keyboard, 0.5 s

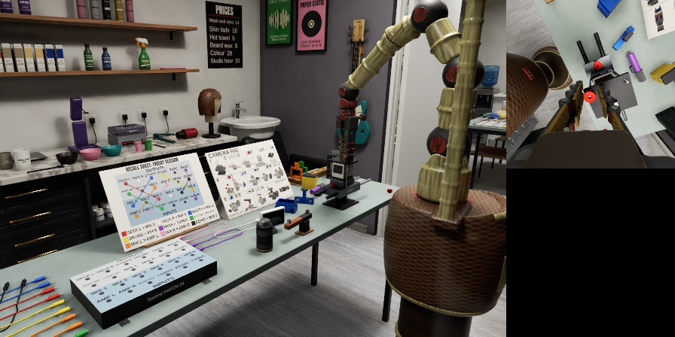R 398 388 1571, 0 100 -1, -41 1 91, 30. Base. Camera 629, 0 27 96, 100 1 0

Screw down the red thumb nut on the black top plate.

> d24 w4 x1
